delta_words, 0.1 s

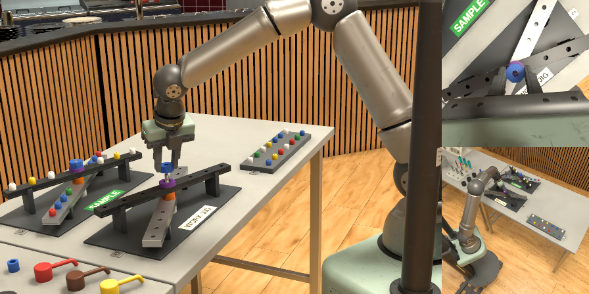R -148 493 1310, -14 94 31, 90 0 43, 31. Base. Camera 1422, -1 33 94, 100 4 0

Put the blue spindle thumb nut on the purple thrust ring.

R left 1 down 3 near 1 tipaway 0 close 10 B500500500
